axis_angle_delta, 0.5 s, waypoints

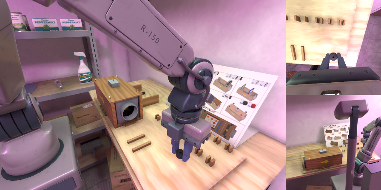R 429 -284 113, 0 0 -100, 13 -99 0, 24. Base. Camera 210 -458 416, 46 78 -42, 85 -53 -4

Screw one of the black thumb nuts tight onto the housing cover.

position: 1.0 5.6 10.0; rotation: 0.00 0.00 1.00 26.4; gripper: 0.1
base: 0.0 0.0 0.0
